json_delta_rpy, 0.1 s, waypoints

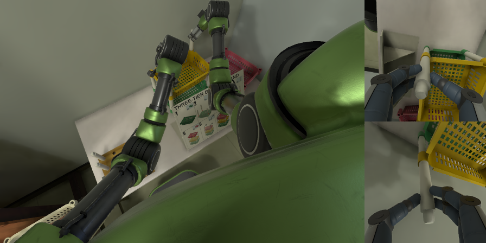R 711 -487 311, 44 32 -84, -57 82 1, 12, tips 0 -14 143, 12 15 145, -12 16 145. L 507 -223 308, -4 -1 -100, 100 9 -4, 10, tips 0 13 142, 12 -14 145, -12 -15 145. Base. Camera 78 -30 906, 35 -22 -91, -52 -85 0

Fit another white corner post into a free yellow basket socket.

{"right": {"position": {"x": -0.1, "y": -1.4, "z": -6.7}, "rotation": {"roll": 0.2, "pitch": 0.3, "yaw": 0.1}, "grip": 0.00, "thumb": {"thumb_x": 0.0, "thumb_y": 24.2, "thumb_z": -13.3}, "index": {"index_x": 0.0, "index_y": -20.2, "index_z": -8.5}, "middle": {"middle_x": 0.0, "middle_y": -20.7, "middle_z": -8.6}}, "left": {"position": {"x": 0.1, "y": 0.8, "z": -8.0}, "rotation": {"roll": 0.6, "pitch": 0.2, "yaw": -0.1}, "grip": 0.00, "thumb": {"thumb_x": 0.0, "thumb_y": -23.9, "thumb_z": -12.3}, "index": {"index_x": 0.0, "index_y": 20.6, "index_z": -8.8}, "middle": {"middle_x": 0.0, "middle_y": 21.0, "middle_z": -8.9}}, "base": {"forward": -0.5, "left": -0.2, "turn_left": 0.0}}
